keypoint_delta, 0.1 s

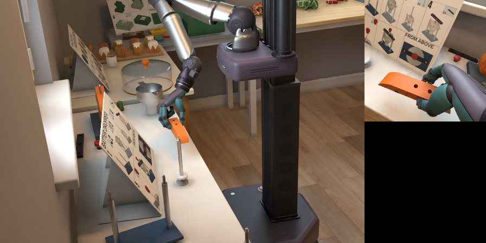R -89 813 1732, 12 91 -40, -96 0 -29, 30, tips 15 24 124, 24 69 125, 6 69 125, -10 42 57, -22 41 51. Base. Camera 1668, -3 42 91, 100 8 0

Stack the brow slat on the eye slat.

R458450532486499496514499505t503533488i498482495m499483493r500501499l500501499 B500500500
